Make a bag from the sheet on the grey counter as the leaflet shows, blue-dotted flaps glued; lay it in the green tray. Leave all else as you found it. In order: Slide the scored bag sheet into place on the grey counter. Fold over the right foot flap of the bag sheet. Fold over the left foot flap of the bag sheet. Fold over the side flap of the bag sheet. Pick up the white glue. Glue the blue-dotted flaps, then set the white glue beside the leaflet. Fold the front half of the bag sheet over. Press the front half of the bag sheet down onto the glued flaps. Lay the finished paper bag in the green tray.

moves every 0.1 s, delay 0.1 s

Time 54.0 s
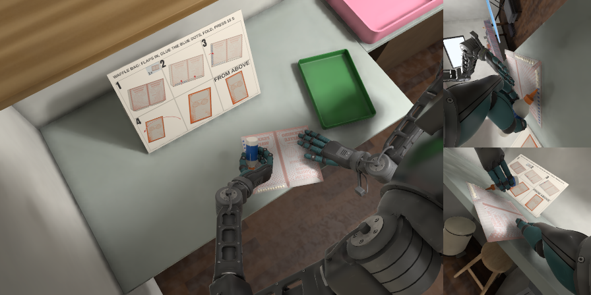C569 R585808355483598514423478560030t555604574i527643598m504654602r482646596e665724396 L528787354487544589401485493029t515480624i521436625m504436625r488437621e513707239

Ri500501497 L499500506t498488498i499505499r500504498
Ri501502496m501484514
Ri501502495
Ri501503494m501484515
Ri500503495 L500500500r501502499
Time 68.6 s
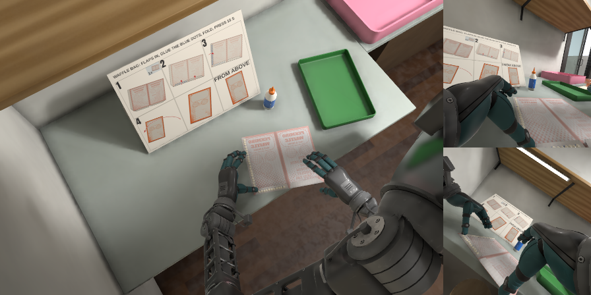C569 R573784335459577549450436559096t516488623i521606624m505607625r487607621e656733368 L524791340559564549534535413096t517512623i521396625m504394625r487393622e512705236

R500524502 Lt479499497
R500521501 Lt481499497
R500515505 Lt480499497
R499508510
R498503514 Lt479499496
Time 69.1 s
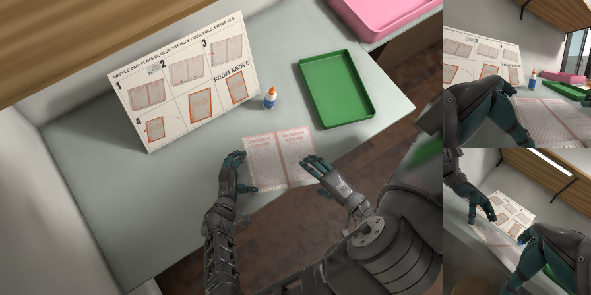C569 R573794338459577549450436559096t515488623i521606624m505607625r487607621e654734366 L524791340559564549535535413096t516513623i521396625m504394625r487393622e512705236

R498500514
R499499511
R499498508 Lt478498496
R500498504
R500496503
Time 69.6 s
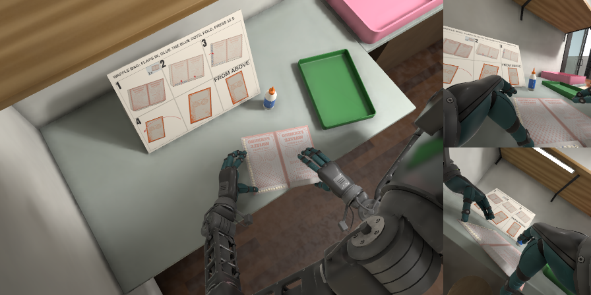C569 R572793343459577548450437559096t515488623i521606624m505607625r487607621e655733370 L524791341559564549535535413096t515512623i521396625m504394625r487393622e512705236

R500493501 L500507498t480498497
R500489501 Lt481499497
R499484501
R498479501500499500500e502498510 Lt482499497
R495476500499499499500e500498510 Lt483500497
